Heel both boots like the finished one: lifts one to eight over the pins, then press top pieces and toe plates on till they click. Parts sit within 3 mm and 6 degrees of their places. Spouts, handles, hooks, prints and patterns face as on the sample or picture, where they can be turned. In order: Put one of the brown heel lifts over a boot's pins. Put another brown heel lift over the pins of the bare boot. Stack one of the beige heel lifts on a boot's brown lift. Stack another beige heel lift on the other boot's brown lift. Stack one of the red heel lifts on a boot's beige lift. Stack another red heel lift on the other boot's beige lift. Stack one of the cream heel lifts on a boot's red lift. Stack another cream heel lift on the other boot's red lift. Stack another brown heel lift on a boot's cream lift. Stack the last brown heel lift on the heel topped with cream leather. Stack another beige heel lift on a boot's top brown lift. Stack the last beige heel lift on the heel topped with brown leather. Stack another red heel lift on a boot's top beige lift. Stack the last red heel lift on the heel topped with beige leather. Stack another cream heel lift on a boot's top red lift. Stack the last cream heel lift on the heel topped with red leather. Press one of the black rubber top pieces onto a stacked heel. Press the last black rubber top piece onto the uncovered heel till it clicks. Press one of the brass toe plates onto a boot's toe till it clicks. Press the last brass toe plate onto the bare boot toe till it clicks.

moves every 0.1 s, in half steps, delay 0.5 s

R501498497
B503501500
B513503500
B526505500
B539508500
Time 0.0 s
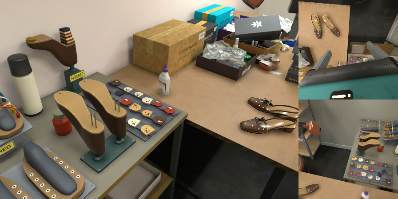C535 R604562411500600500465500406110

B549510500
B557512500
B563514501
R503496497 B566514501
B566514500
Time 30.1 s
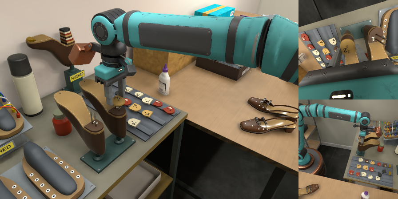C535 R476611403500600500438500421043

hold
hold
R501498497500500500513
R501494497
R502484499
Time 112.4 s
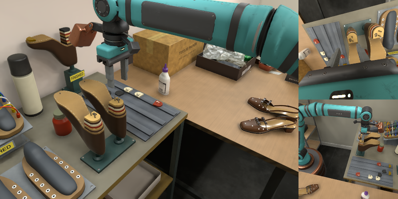C535 R479597411500600499441500419049

R575596605502490499500
R572604597500490500500
R563612588500492500500
R551610569500492500500
R537602549
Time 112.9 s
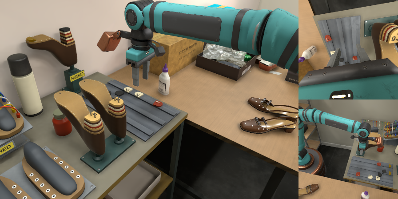C535 R496611436500600499447500415049

R523580527
R512556512
R506530504
hold
hold
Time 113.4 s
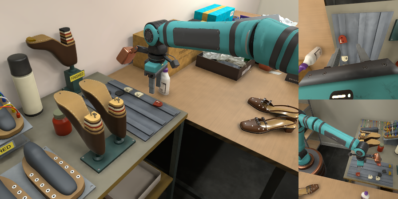C535 R510633455500600499453499412049

hold
hold
hold
hold
R498496496
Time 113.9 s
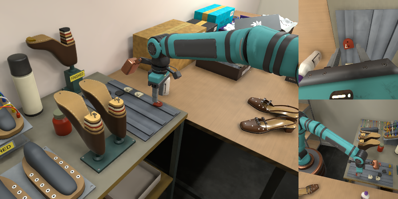C535 R513645459500600499454500411049

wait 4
R501504497
R501510497
R501524497
R501532497
R501532497
R501526497
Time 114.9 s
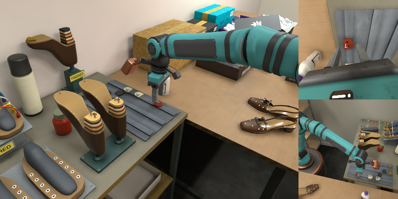C535 R513645459500600499454500411049

R501516497
R501508497503500501477
hold
hold
R501498497500500500500
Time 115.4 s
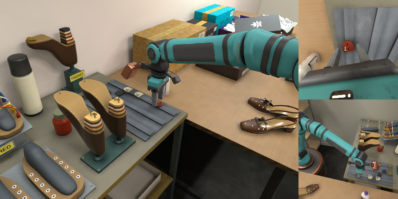C535 R513650459500600499454500411049

R501496497
R501486497
R500470496
R493440484
R482416469
R464392444500504500500
R450382422500508500500
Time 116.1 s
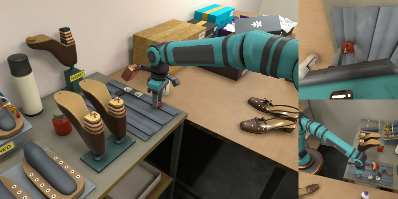C535 R513652459500600500454500411035

R440376404500510500500
R434378396500512500500
R432384390500512500500
R428388387498514501500
R426394382498514501500
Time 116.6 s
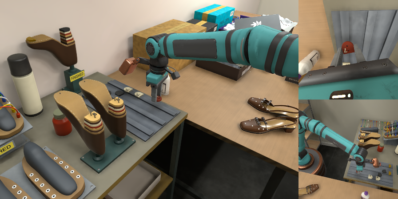C535 R509639453500600500453500411035

R424398378498512501500
R423408376500512500500
R424422378500510500500
R430450391500508500500
R442478408498506501500
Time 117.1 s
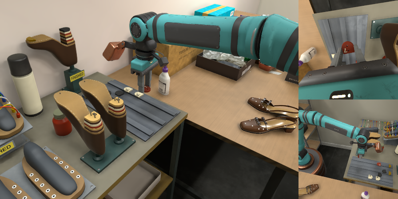C535 R497618435500600500447501415035

R461506436
R479522463
R492520482
hold
hold
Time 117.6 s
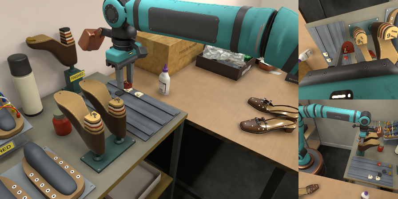C535 R481600411501600500440501420035

hold
R502506499
R502514499
R502526499
R502530499
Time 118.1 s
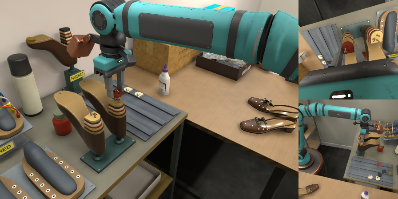C535 R476603403500600499439500421035

R502528499
R502524499
hold
hold
hold
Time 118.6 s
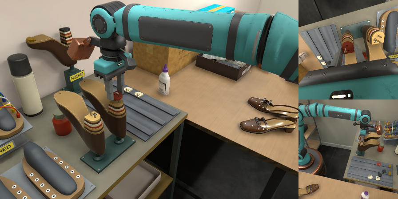C535 R476606403500600499439500421035

R501498497
hold
hold
R501496497500500500513
R501494497
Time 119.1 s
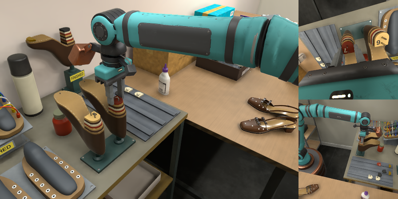C535 R476610403500600499439500421035

R501484497
R502470499
R500442500500502500500
R500414504500506500500
R494382516503520501500
R488364532502536499500
R476364559500556500500
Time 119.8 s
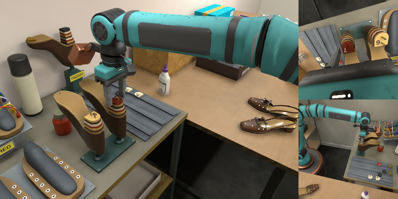C535 R476609403500600500439500421048

R464380586500572500500
R454416614500582500500
R447458631500588500500
R445510638500588500500
R447552633500590500500
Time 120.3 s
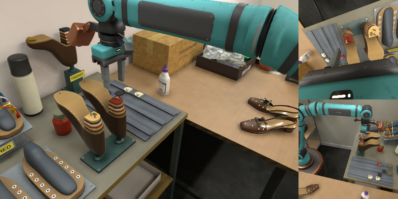C535 R475592406500600500432500426048

R454590619500590500500
R460614601500590500500
R467632583502586499500
R473644567502580499500
R477652552502564499500
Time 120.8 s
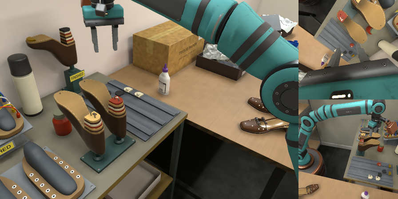C535 R465578430500600500402500478048

R483656540500546500500
R487658530500526500500
R492656521
R497640512
R499618507
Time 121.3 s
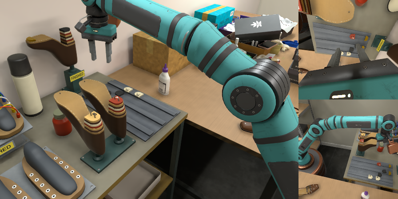C535 R458599448500600500405500532048

R501588502
R500562500
R501534497
hold
R501502497
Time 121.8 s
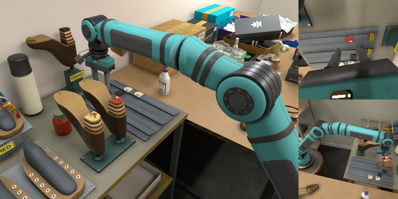C535 R455631455500600499414500552048

hold
hold
R501502497
R501510497
R501522497
